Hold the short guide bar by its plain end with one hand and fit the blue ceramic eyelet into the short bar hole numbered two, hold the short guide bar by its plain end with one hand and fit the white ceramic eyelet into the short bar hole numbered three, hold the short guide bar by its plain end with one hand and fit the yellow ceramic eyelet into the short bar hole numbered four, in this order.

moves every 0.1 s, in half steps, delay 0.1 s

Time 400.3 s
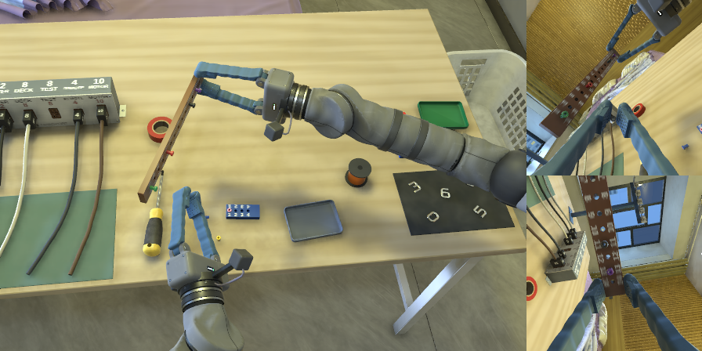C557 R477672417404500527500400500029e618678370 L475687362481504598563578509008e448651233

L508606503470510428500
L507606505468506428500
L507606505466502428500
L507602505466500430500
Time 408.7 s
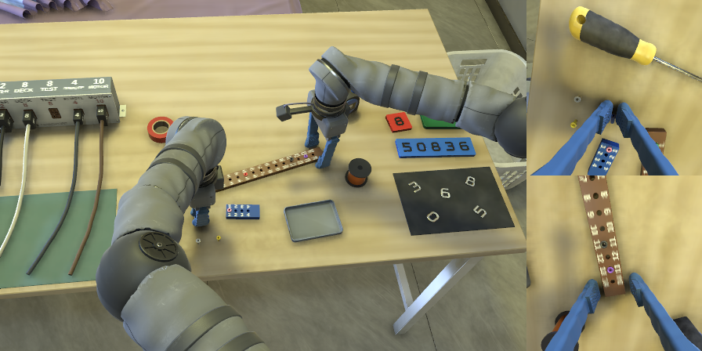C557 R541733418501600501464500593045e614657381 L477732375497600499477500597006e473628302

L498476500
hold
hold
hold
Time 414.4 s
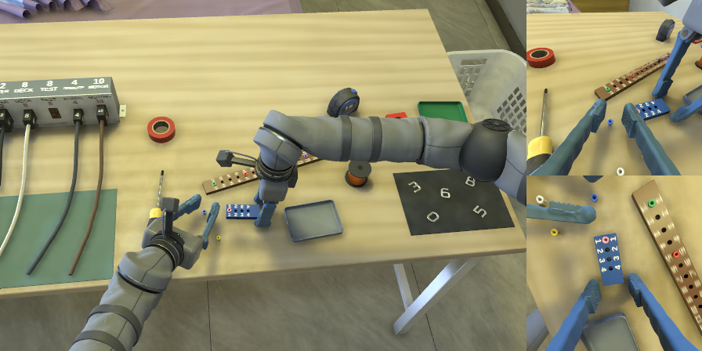C557 R509732380492600500499500600041e598661371 L481725379537550578589505455024e451654253

L504500501484578504500
L504500499488570502500
L504500499492560499500
L504500497494542499500
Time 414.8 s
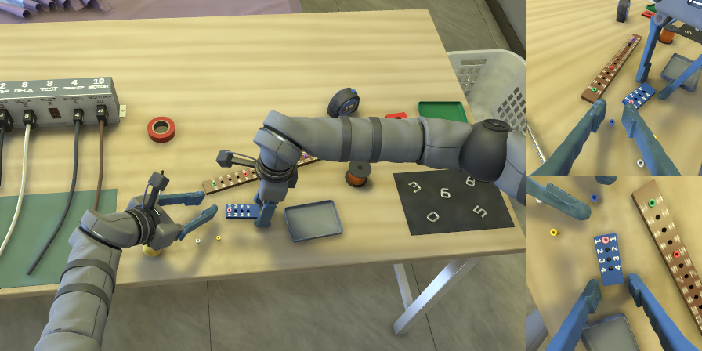C557 R509733380492600500499500600041e598661371 L481725380563557554564502423024e455653268

R500500500500500500479 L504500499496526499500
hold
L502500500
hold
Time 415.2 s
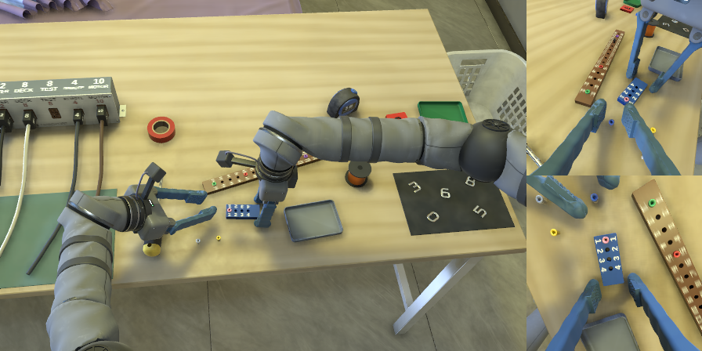C557 R509733380492600500499500600036e598661371 L481725379570557543552500414024e460653280

hold
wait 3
L500504500500500500492
L500506500
L500512502
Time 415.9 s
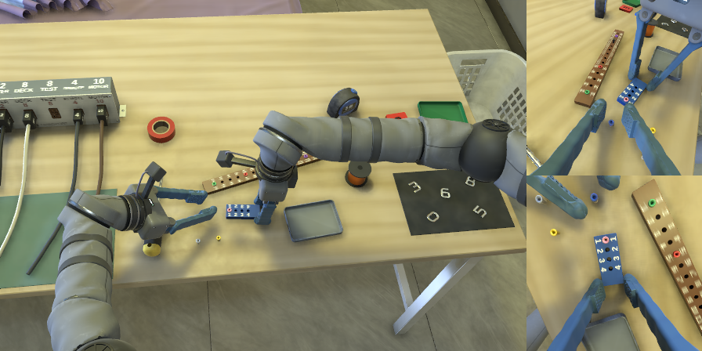C557 R509733380492600500499500600029e598661371 L481725379570557542551500414024e461653280

L500516502
L500518502
L500518502
L500514502
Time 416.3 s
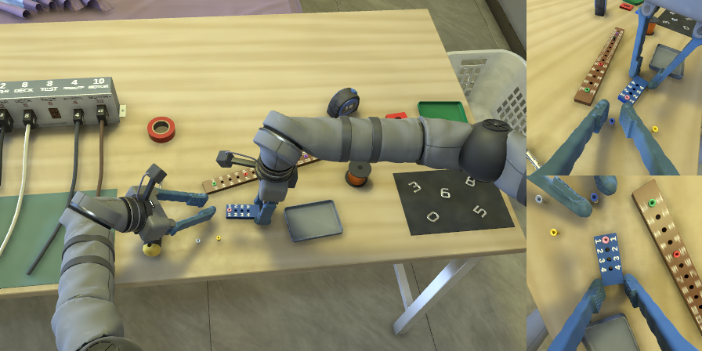C557 R509733380492600500499500600029e598661371 L481728380570557542551500414016e462655281

L500510500
L500506500
hold
hold
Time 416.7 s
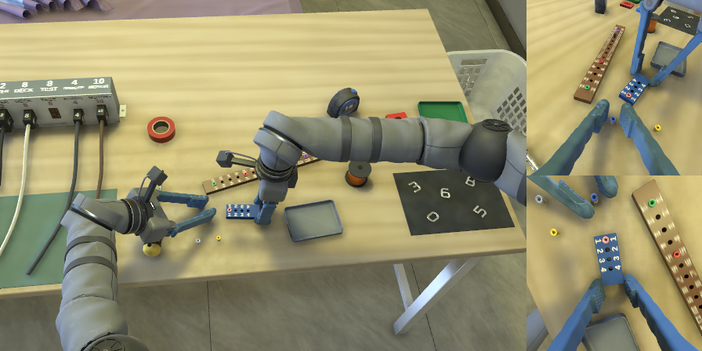C557 R509733380492600500499500600029e598661371 L481729380570557542551500414016e463656282

L500500500500500500492
hold
hold
hold
hold
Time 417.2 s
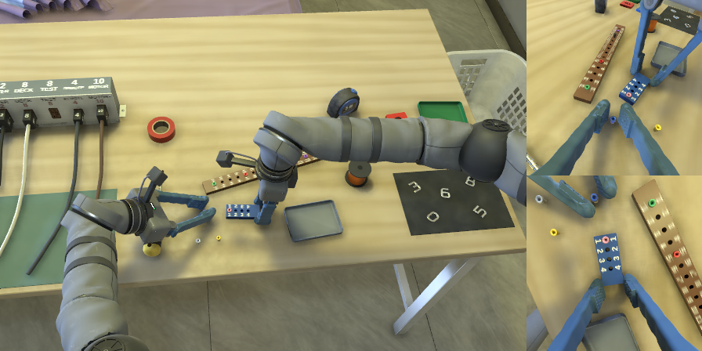C557 R509733380492600500499500600029e598661371 L482729380570557542551500414008e463656282

L500500500500500500497
hold
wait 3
L500496500
L502488500
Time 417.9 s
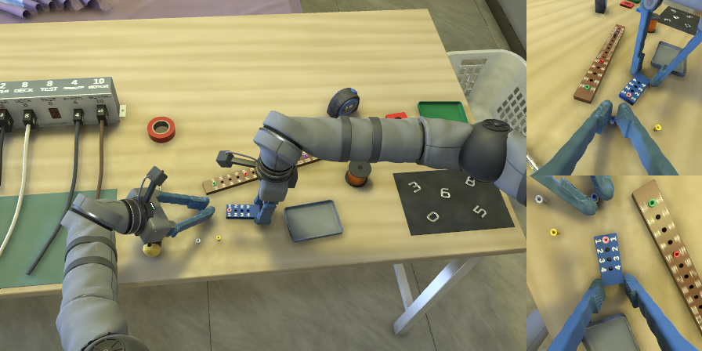C557 R509733380492600500499500600029e598661371 L481729380570557542551500414007e463656282

L512476500
L529466502
L553468505e477472479
L572474506
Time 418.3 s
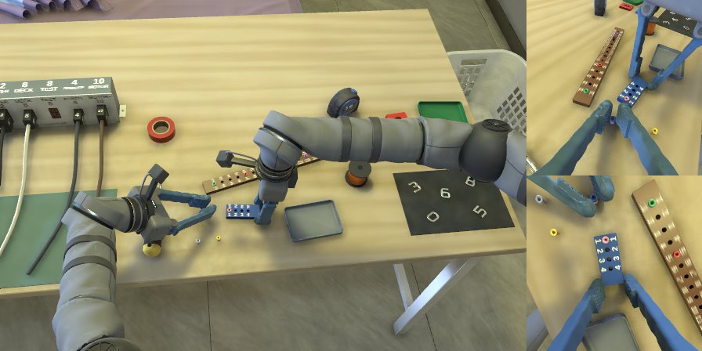C557 R509733380492600500499500600029e598661371 L483727380570557542551500414007e461654280

L576492506
L569506504
L549514503
L531514502
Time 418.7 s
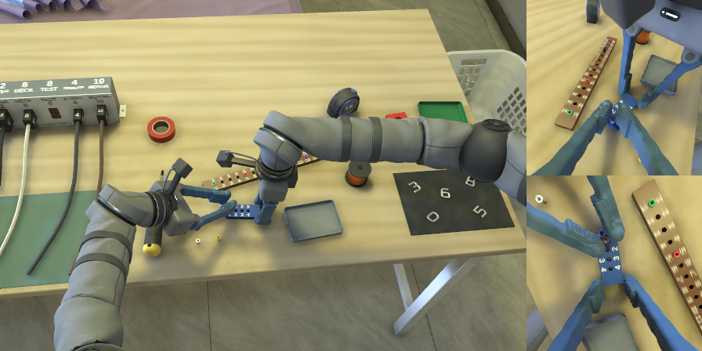C557 R509733380492600500499500600029e598661371 L494724381570557542551500414007e459652278

L514510502
hold
hold
hold
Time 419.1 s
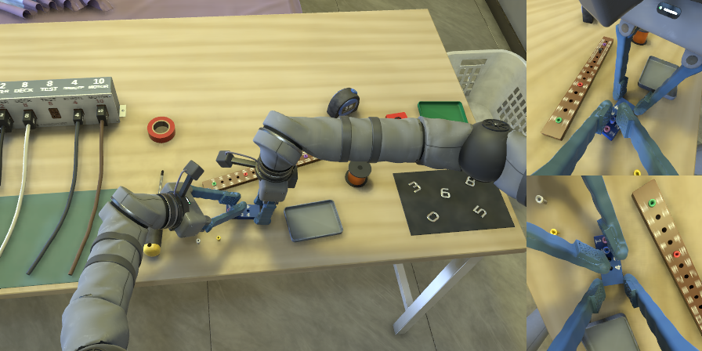C557 R509733380492600500499500600029e598661371 L498726381570557542551500414007e460653279

hold
L500502500
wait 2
L500502500
hold
L500504500
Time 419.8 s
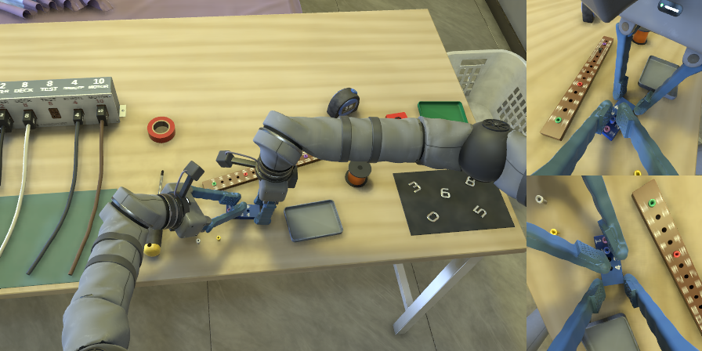C557 R509733380492600500499500600029e598661371 L498727381570557542551500414007e460653279

L500504500
L500504500
L500504500
hold
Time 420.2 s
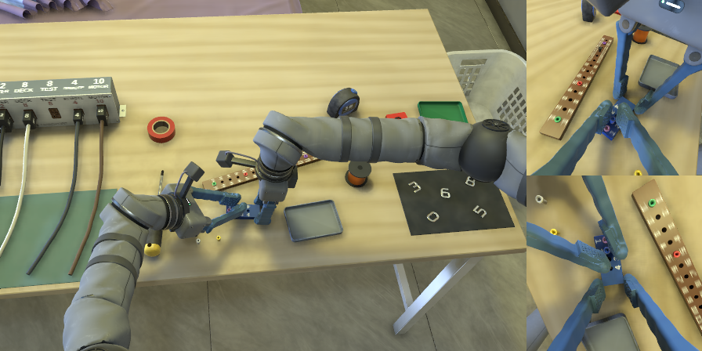C557 R509733380492600500499500600029e598661371 L498727381570557542551500414007e460653279

hold
L500502500
L500502500500500500505
hold
L500500500
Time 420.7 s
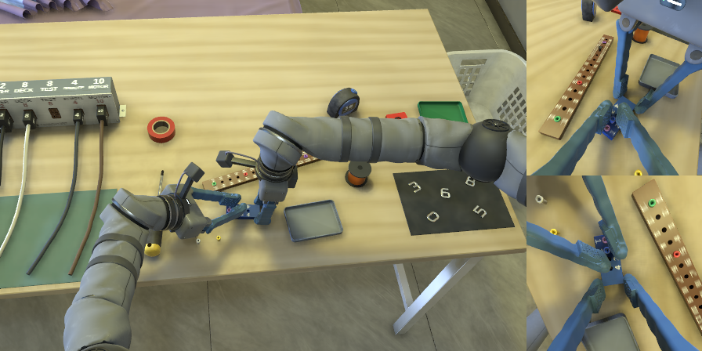C557 R509733380492600500499500600029e598661371 L498728381570557542551500414007e460654279

hold
hold
hold
hold
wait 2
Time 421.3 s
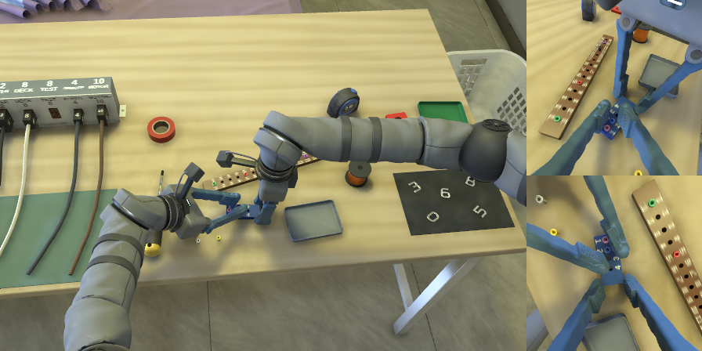C557 R509733380492600500499500600029e598661371 L498728381570557542551500414012e460654279

hold
L500498500
L500498500500500500487
hold
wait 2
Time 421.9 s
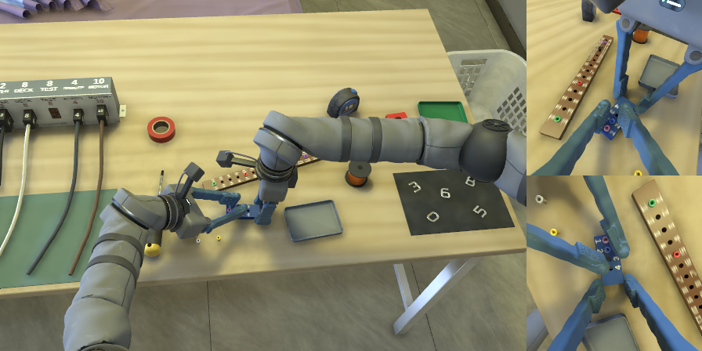C557 R509733380492600500499500600029e598661371 L498727381570557542551500414011e460654279

hold
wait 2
L500502500
L500504500
hold
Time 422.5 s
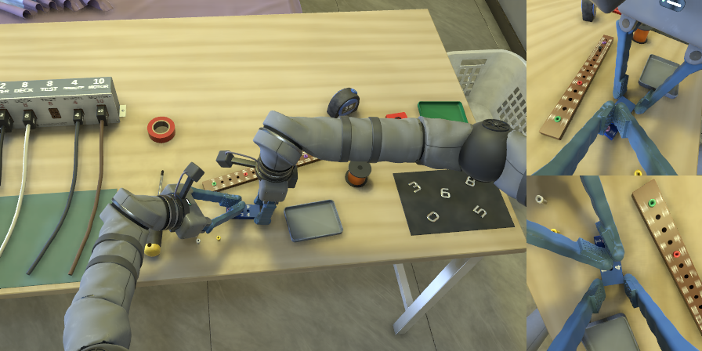C557 R509733380492600500499500600029e598661371 L498727381570557542551500414000e460654279

L500504500
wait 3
L500500500
L498494498
L493484493
L484474486500500500524
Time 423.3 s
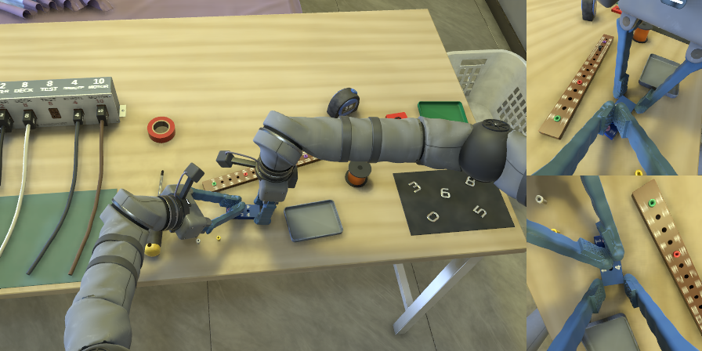C557 R509733380492600500499500600029e598661371 L498728381570557542551500414000e460654279

L470472472
L457474456
L443482441
L434490435
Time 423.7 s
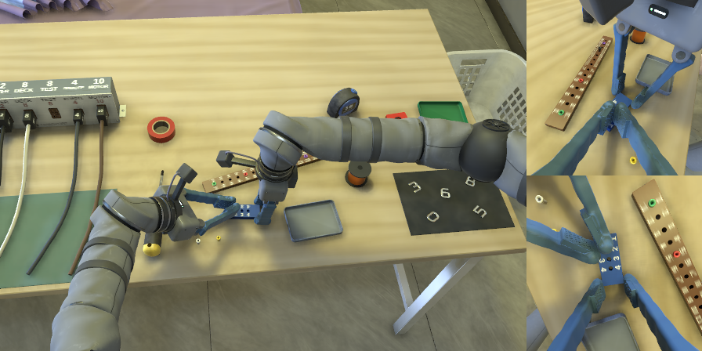C557 R509733380491600500499500600029e598661371 L494724377570557542552500414006e457651275

L432502433
L439512438
L453516450
L467514464e493498481
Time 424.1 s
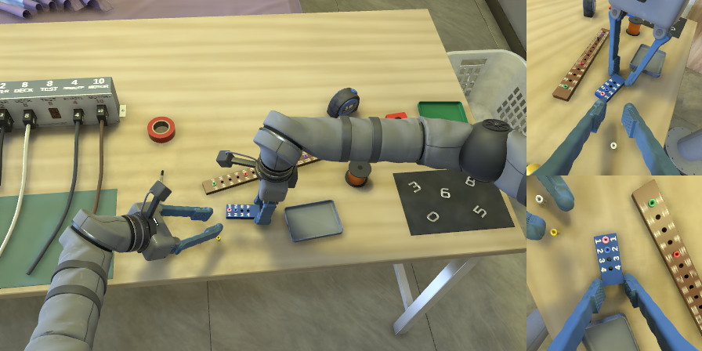C557 R509733380491600500499500600029e598661371 L484723367570557542552500414024e453650266

L481510480
hold
hold
L498502498
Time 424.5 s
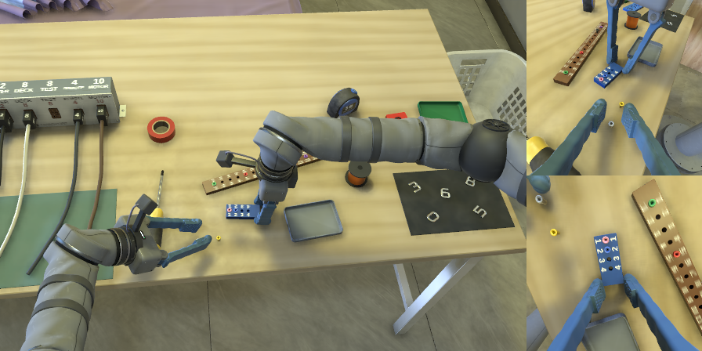C557 R509733380492600500499500600029e598661371 L480725363570557542551500414024e452650263

hold
hold
L500504500500500500492
L500506500
L500512502
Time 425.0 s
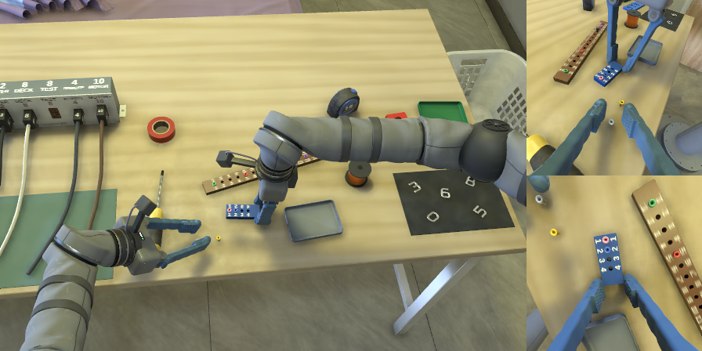C557 R509733380492600500499500600029e598661371 L479726363570557542551500414024e452650264

L500516502
L500518502
L502516502
L500512502
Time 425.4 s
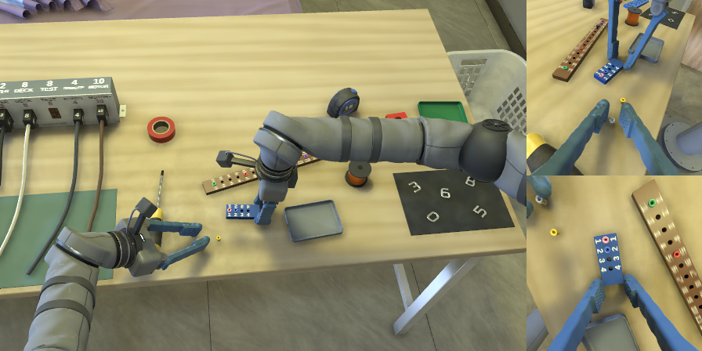C557 R509733380492600500499500600029e598661371 L479728363570557542551500414016e453651264

L500510500
hold
hold
hold
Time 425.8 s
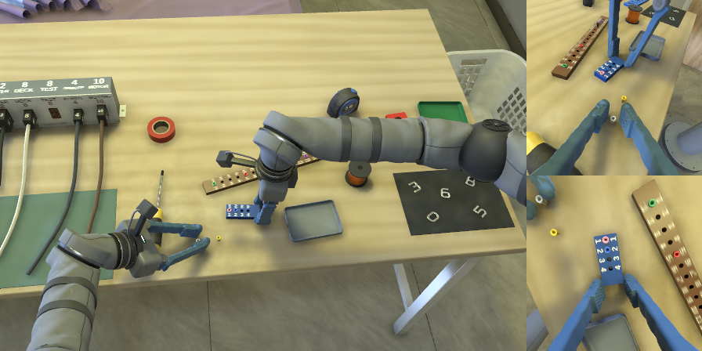C557 R509733380492600500499500600029e598661371 L479730363570557542551500414016e454652265

L500500500500500500492
hold
hold
hold
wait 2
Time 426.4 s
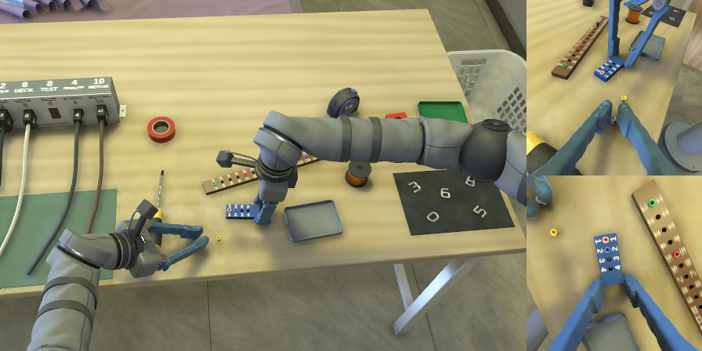C557 R509733380492600500499500600029e598661371 L479730363570557542551500414008e454652265

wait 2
L500494500
L504488501
L514476510
L527468522
L546466540
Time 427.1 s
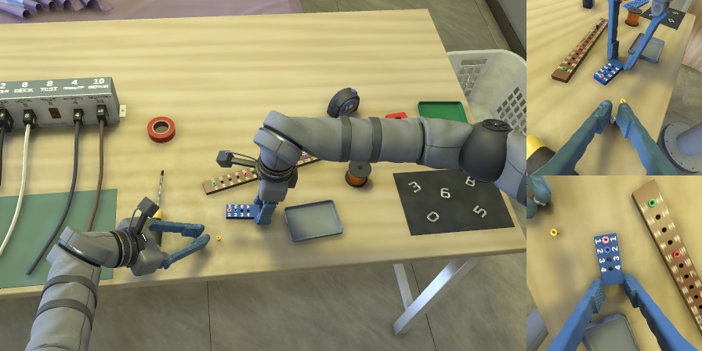C557 R509733380492600500499500600029e598661371 L480727364570557542551500414008e453652265

L564470554
L576482564
L582494569
L576506566
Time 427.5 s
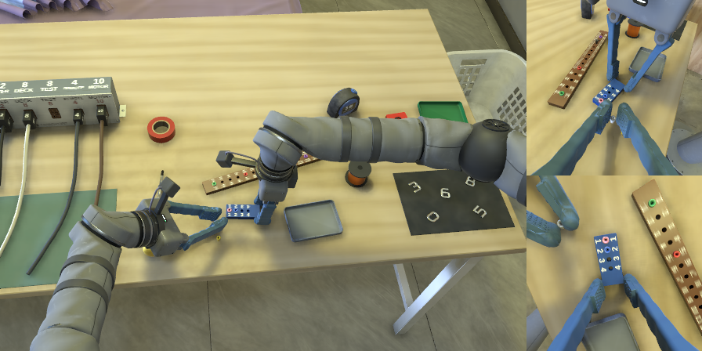C557 R509733380492600500499500600029e598661371 L490723372571557542551500414008e454650269

L566514555
L546518538
L527516522
L514512510
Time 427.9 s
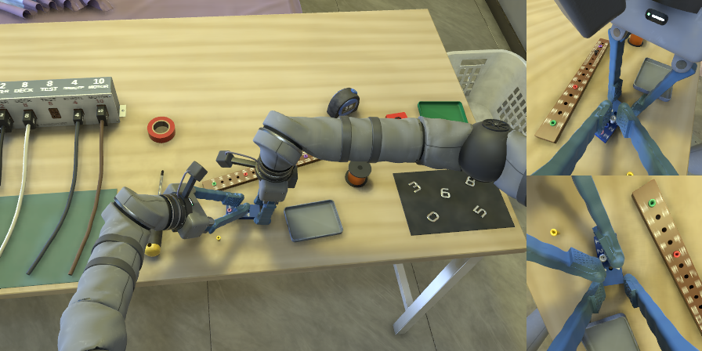C557 R509733380492600500499500600029e598661371 L500725380571557542551500414008e459652277

hold
hold
hold
hold
L498502500501500504500e496488503
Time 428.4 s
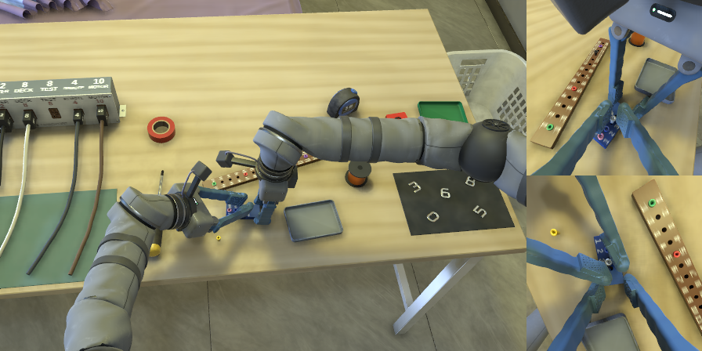C557 R509733380492600500499500600029e598661371 L501726381570557542551500414008e460654278

L498502500501500508500
L498500500501500508500
hold
L500500500
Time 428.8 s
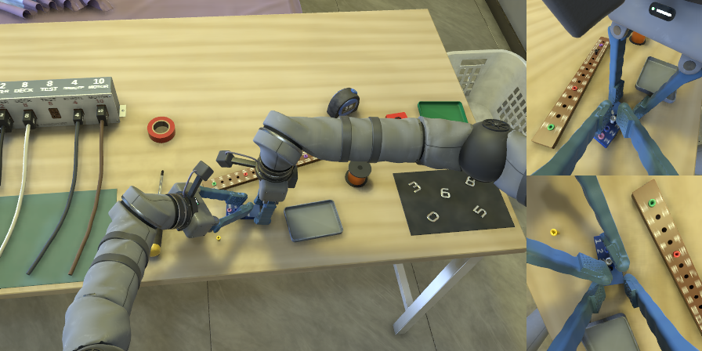C557 R509733380492600500499500600029e598661371 L501727381569559542551502414008e459652278

hold
hold
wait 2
L500502500500500498500
hold
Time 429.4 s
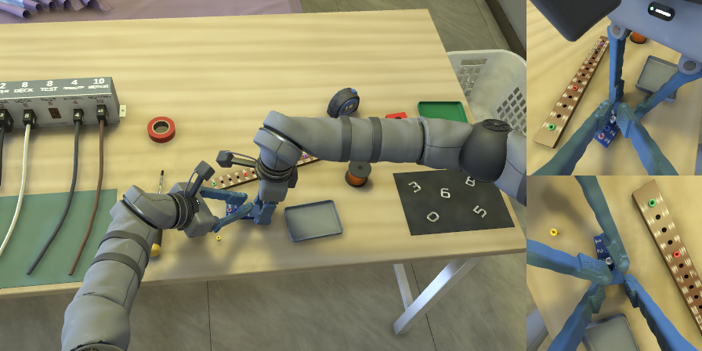C557 R509733380492600500499500600029e598661371 L501727381568560542551502414008e459651278

L500504500
hold
hold
L500504500
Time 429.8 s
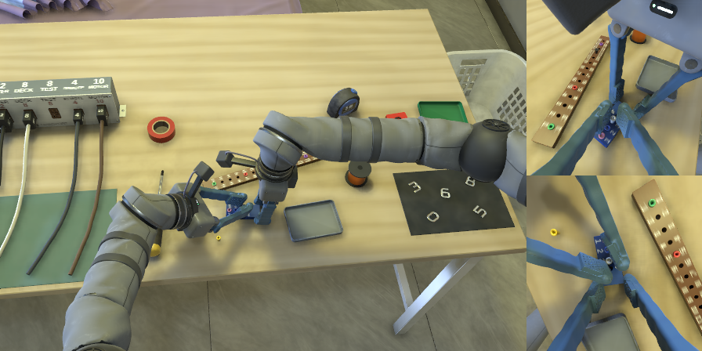C557 R509733380492600500499500600029e598661371 L501727381569559542551502414008e459652278

hold
L500504500
hold
hold
hold
L500502498
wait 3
L502502500
hold
L500500502
L498500502
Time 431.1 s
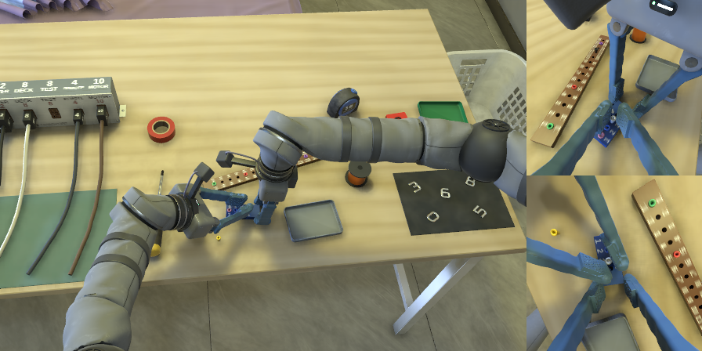C557 R509733380491600500499500600029e598661371 L501727381569559542551502414008e459652278

hold
L498500500
hold
L500502500
hold
L500502500
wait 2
L500502500500500500505
hold
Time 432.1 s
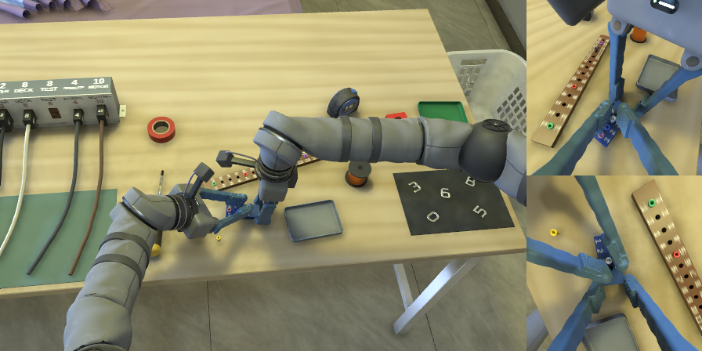C557 R509733380492600500499500600029e598661371 L501728381569559542551502414008e460652278

hold
L500500500
hold
hold
L500498500500500498500
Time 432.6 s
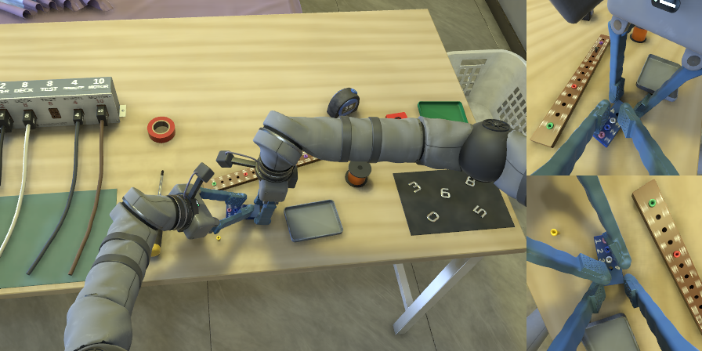C557 R509733380492600500499500600029e598661371 L501728381569559542551502414013e460653279

L500496502499500494487
L500496502
hold
hold
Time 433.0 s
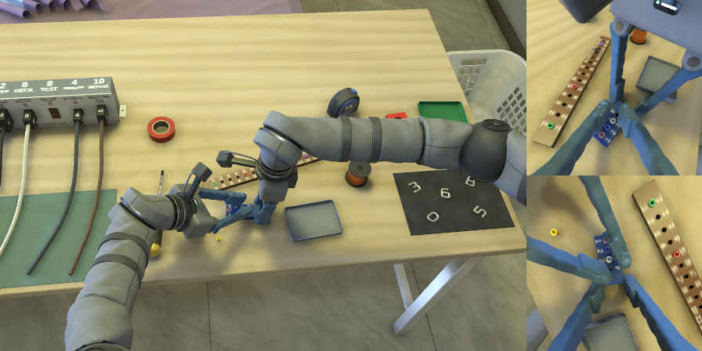C557 R509733380492600500499500600029e598661371 L501727381570558542551500414013e460653279

hold
hold
hold
L500502500
L500504500
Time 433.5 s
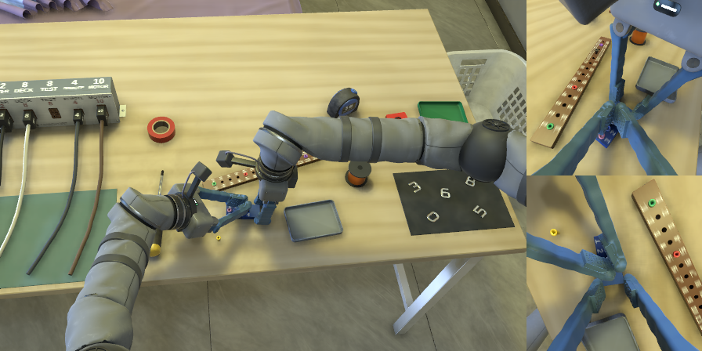C557 R509733380492600500499500600029e598661371 L501727381570557542551500414000e460653279

L500506500
hold
L500504500
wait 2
L500498500
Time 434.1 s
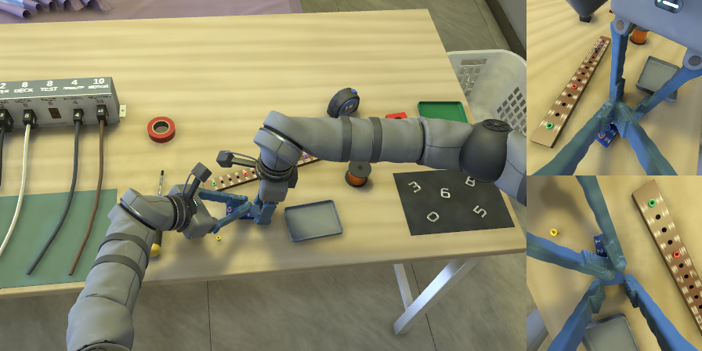C557 R509733380491600500499500600029e598661371 L501728381570557542551500414000e460654279

L498494498
L492482489
L485472478500500500524
L472470459
L460476443
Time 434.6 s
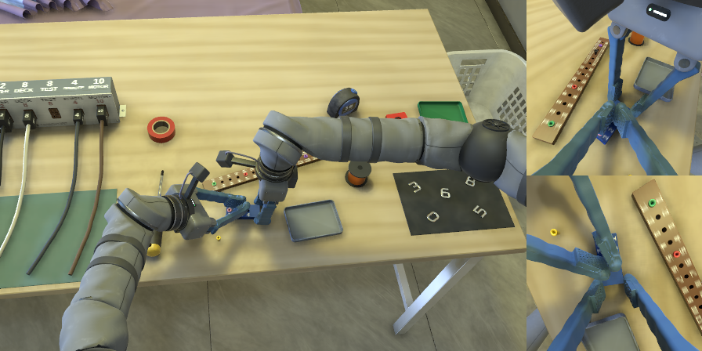C557 R509733380492600500499500600029e598661371 L499725379570557542551500414000e459652277

L452490430
L451502428
L459512439
L472514456
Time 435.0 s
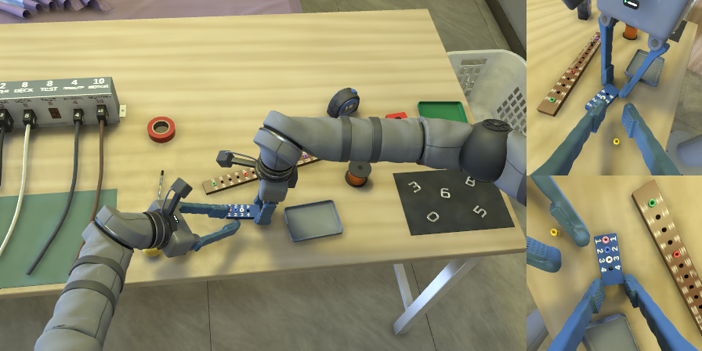C557 R509733380491600500499500600029e598661371 L492724369570557542552500414024e454650268

L482512474
L492508487
hold
hold
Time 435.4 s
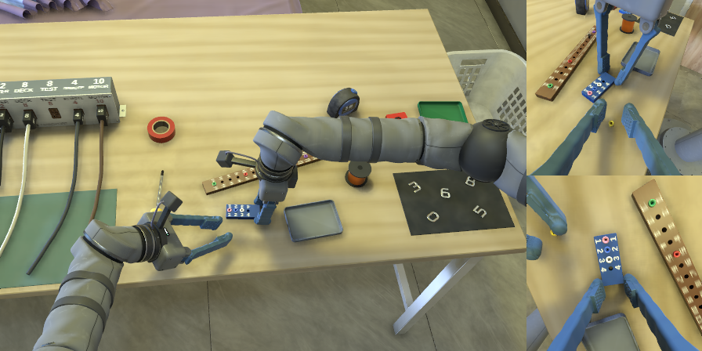C557 R509733380492600500499500600029e598661371 L490725365570557542551500414024e452650263

hold
L500504500500500500492
L500506500
L500512502
L500516502
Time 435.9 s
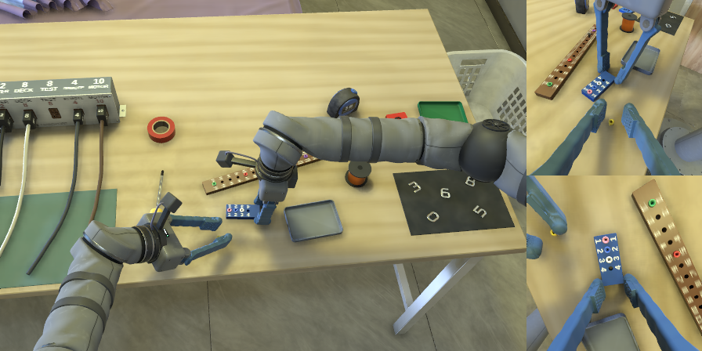C557 R509733380492600500499500600029e598661371 L489726365570557542551500414024e452651263

L500518502
L500518502
L500514500
L500510500
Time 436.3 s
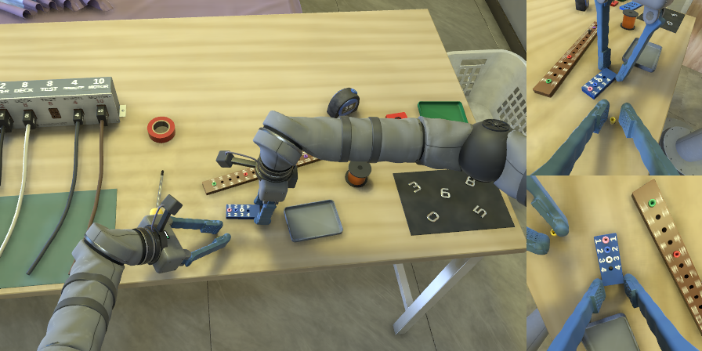C557 R509733380492600500499500600029e598661371 L489729365570557542551500414016e453652264

hold
hold
hold
L500500500500500500492
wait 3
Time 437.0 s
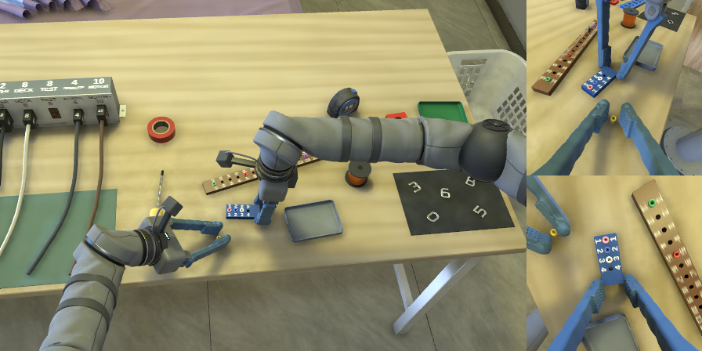C557 R509733380492600500499500600029e598661371 L489730365570557542551500414016e454653265

hold
hold
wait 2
L500494500
L503486504
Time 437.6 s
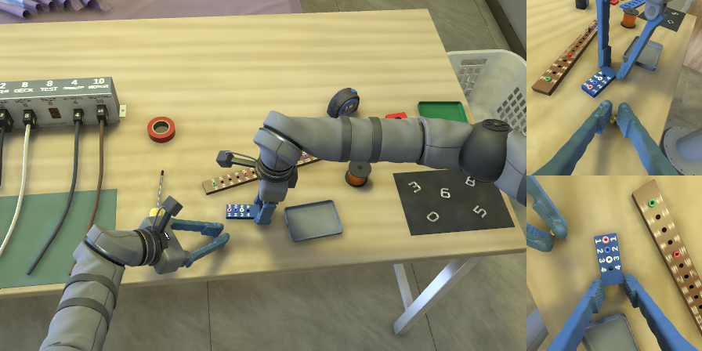C557 R509733380492600500499500600029e598661371 L489730365570557542551500414008e454653265

L512474514
L526464529
L545466548e507480537
L560474566
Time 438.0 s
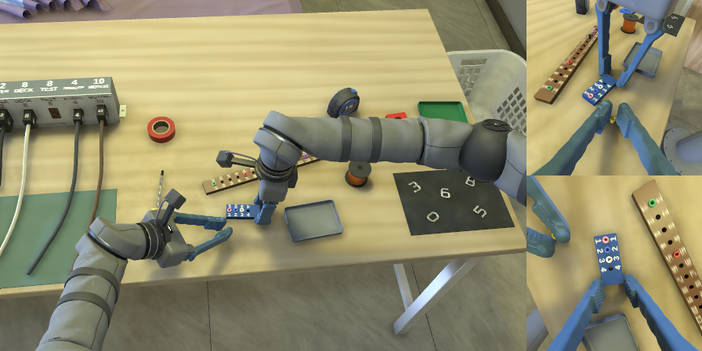C557 R509733380492600500499500600029e598661371 L492726368570557542551500414008e453651265

L565492572
L562506568
L545516550
L531518534
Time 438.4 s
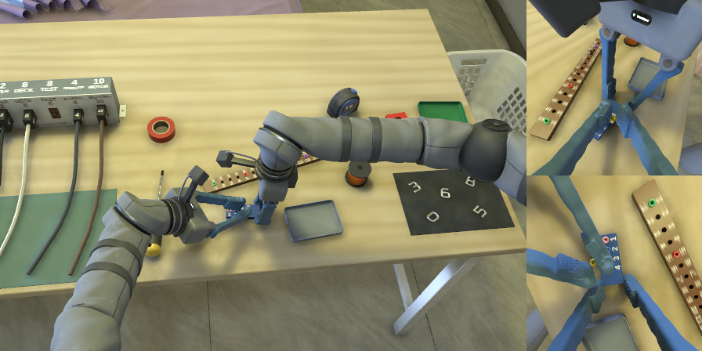C557 R509733380492600500499500600029e598661371 L501724378571557542551500414008e457651274

L515514518
hold
hold
hold
